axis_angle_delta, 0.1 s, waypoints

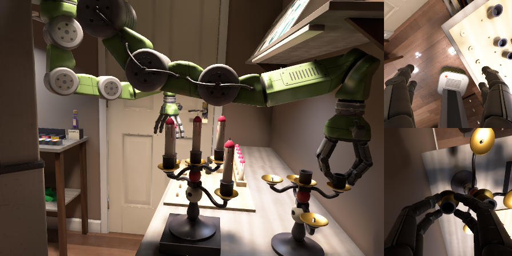R 474 -632 1009, 0 0 -100, -60 80 0, 22, tips 18 -19 147, 18 19 147, -18 19 146, -18 -19 147. L 546 180 966, 0 0 -100, 17 -99 0, 126, tips 18 74 147, 18 -74 147, -18 -74 147, -18 74 147. Base. Camera -201 -861 1217, 64 75 -17, 76 -65 4

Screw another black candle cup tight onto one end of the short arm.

right position: 0.0 -0.1 0.0; rotation: 0.00 -0.01 1.00 17.0; gripper: 1.9; thumb: 0.0 0.3 0.0; index: 0.0 -0.3 0.0; middle: 0.0 -0.2 0.1; ring: 0.0 0.3 0.0
left position: 0.0 0.0 0.0; rotation: -0.88 0.47 -0.02 0.4
base: 0.0 0.0 0.0
